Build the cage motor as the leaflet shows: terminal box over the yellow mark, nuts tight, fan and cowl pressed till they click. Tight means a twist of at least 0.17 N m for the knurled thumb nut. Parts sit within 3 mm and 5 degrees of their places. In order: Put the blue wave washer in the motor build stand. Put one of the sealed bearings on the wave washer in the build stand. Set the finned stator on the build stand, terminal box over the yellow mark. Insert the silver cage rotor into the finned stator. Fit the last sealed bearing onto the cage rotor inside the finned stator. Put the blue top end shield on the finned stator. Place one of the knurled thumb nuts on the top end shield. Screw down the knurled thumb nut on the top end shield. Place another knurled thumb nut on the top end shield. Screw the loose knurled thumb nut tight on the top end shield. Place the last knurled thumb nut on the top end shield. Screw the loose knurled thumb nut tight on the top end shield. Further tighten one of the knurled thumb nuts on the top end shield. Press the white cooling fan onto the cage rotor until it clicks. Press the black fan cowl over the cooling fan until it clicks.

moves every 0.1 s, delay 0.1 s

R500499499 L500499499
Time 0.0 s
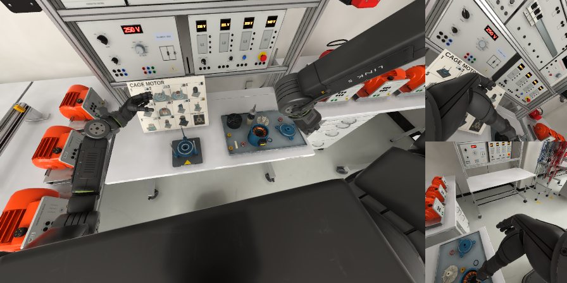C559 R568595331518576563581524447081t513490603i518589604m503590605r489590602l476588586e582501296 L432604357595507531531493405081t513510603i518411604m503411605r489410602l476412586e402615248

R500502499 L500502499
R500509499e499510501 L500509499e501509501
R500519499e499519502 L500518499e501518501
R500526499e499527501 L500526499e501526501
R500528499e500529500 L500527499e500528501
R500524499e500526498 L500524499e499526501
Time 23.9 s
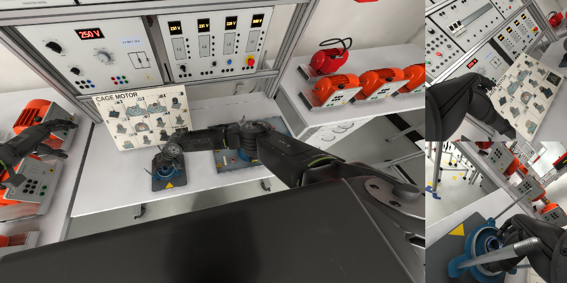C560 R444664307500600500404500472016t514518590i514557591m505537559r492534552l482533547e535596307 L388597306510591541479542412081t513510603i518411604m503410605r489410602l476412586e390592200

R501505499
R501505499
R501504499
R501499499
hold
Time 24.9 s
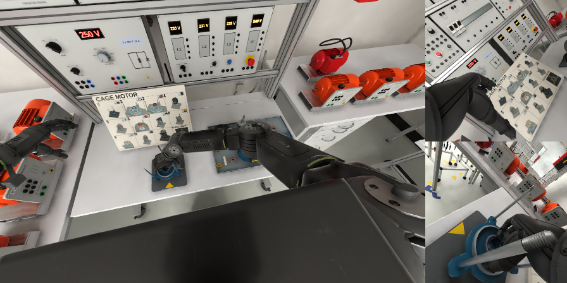C560 R444665307500600500404500472016t514518591i514557591m505537559r492534552l482533547e535597307 L388597306510591541479542412081t513510603i518411604m503410605r489410602l476412586e390592200

Rt500499500i500500499
Ri500501500
Rt500498500i500502500
R501499499t499496500i499506500m500500501r500500501l500500501
Rt499495500i499507500
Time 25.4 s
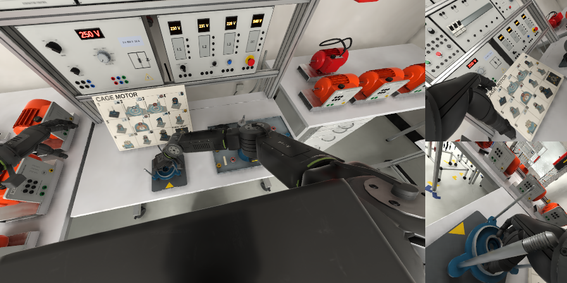C560 R444665307500600500404500472020t513516590i514559591m505537559r492534552l482533547e535597307 L388597306510591541479542412081t513510603i518411604m503410605r489410602l476412586e390592200

Rt500497500
Rt501500500m500500501r500500501l500500501
hold
Rt500501500
Rm500500501r500500501l500500501
hold
Rm500500502r500500502
Rl500500501
R501497499i500500501
R501485499
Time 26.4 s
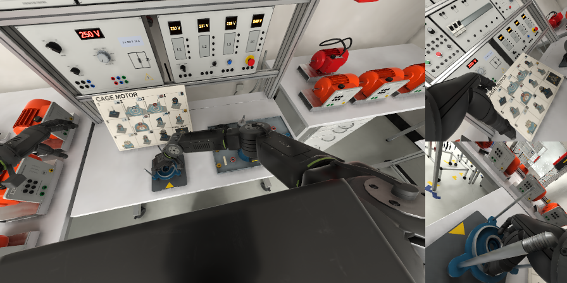C560 R444665307500600500404500472024t513514590i513565591m505537562r492534555l482533550e535597307 L388597306510591541479542412081t513510603i518411604m503410605r489410602l476412586e390592200

R501470499
R501454500
R502443499
R502437499
R502436499e507471519
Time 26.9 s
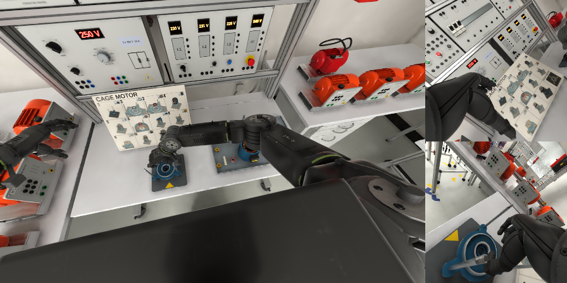C560 R444648307500600501404500472024t513514590i513565592m505537562r492534556l482533550e538590313 L388597306510591541479542412081t513510603i518411604m503410605r489410602l476412586e390592200

R501441499e504471517
R501448499
R501464499
hold
hold
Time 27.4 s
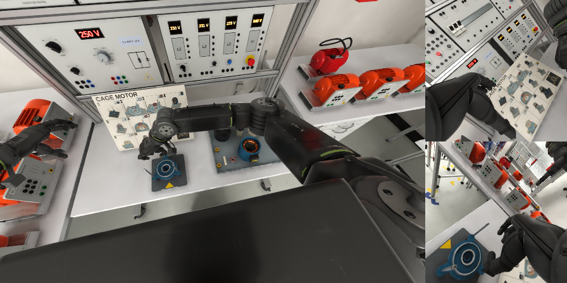C560 R444630307500600500404500472024t513514590i513565592m505537562r492534556l482533550e540581318 L388597306510591541479542412081t513510603i518411604m503410605r489410602l476412586e390592200

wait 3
Rt500500501i500501501
Rt501497507i500506508m499501510
Rt501488512i502515512m499511528
Rt501480512i503521511m499537540
Rt501480507i506517505m501549532
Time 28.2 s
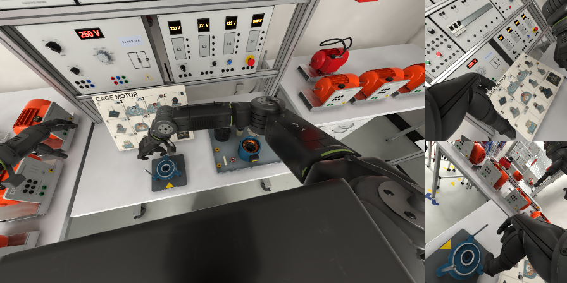C560 R444629307500600500404500472039t514507600i514576602m504540582r492534556l482533550e540581318 L388597306510591541479542412081t513510603i518411604m503410605r489410602l476412586e390592200

Rt499487501i504506501
Rt498494499i504502500m501523502
hold
hold
hold
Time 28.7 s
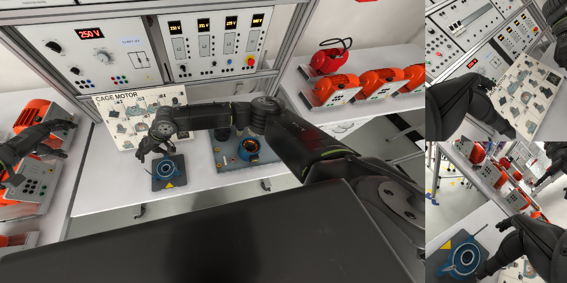C560 R444629307500600500404500472081t512490603i520587605m505589605r492534556l482533550e540581318 L388597306510591541479542412081t513510603i518411604m503410605r489410602l476412586e390592200

R507484502500503501500t500505501i500495500m500494500
R514471505500506503500t500511501i500489500m500489500
R528466511499512505500t500512501i500490500m500488500
R540472516498517507500t500513500i500494499m500488500
R549483520498521508500t500512500i500493499m500488500
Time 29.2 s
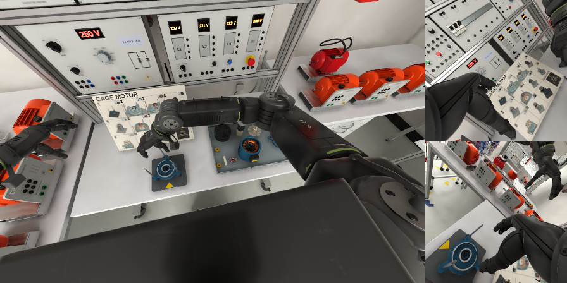C560 R450621310496600500402496483061t513502605i520576606m505576605r492534556l482533550e549579320 L388597306510591541479542412081t513510603i518411604m503410605r489410602l476412586e390592200

R552492521499523509500t500502500i500499500m500499500
R552501521500524509500t500504500i500496500m500498500r500500498l501500499
R552505521500524509500t500503500i500497500m500497500r499500500l501500500
R552509521501524509500
R553510522501524508500t500501500i500500499m500499500r500500501
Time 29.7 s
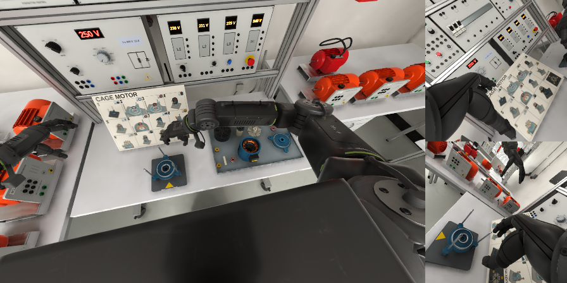C560 R470620319483599503403483515047t513510605i520570605m505569605r491534555l482533550e575583314 L388597306510591541479542412081t513510603i518411604m503410605r489410602l476412586e390592200

R553511521502524508500t500504500i500498500m500498500r500500499l500500499
R553512521502524507500t500501500i500498500m500499500r501500500l500500501
R553512521503524506500t500503500m500497500l500500499
R553512522503525505500t500499500m500500499r500500501l500500501e542502465
R554511522503525504500
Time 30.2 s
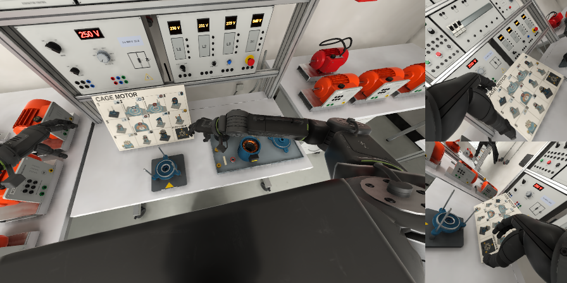C560 R491624329476596513415473546042t513512605i520568605m505567605r492534555l482533550e595587300 L388597306510591541479542412081t513510603i518411604m503410605r489410602l476412586e389592200

R554511522503525504500m500501500
R554512522503525503500
R553512522503525502500
R553512523502526502500
R553512523502526501500
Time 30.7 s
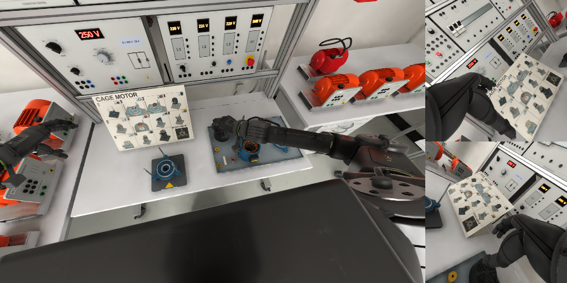C560 R512629338478595524437467571044t513511605i520568605m505568605r492534556l482533550e607586287 L388597306510591541479542412081t513510603i518411604m503410605r489410602l476412586e389592200

R553512523501526500500
R554512523501526500500
R553512523500526499500
R553511524499526499500e508493492
R553511524497526499500
